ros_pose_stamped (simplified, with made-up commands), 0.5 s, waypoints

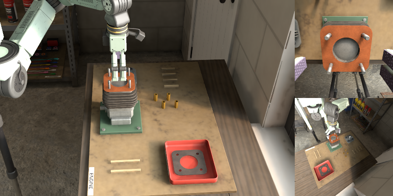R 591 44 233, 0 0 -100, 0 -100 0, 118. Base. Camera 593 -1036 1005, 7 76 -64, 100 -7 2
pose: {position: {x: 0.5915, y: 0.0439, z: 0.2328}, orientation: {x: 1.000, y: 0.000, z: -0.001, w: 0.002}}
gripper: {position: 0.1178}
base: {forward: 0.0000, left: 0.0000, turn_left: 0.000}

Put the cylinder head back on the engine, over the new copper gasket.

pose: {position: {x: 0.6009, y: 0.2123, z: 0.2330}, orientation: {x: 1.000, y: 0.001, z: -0.001, w: 0.005}}
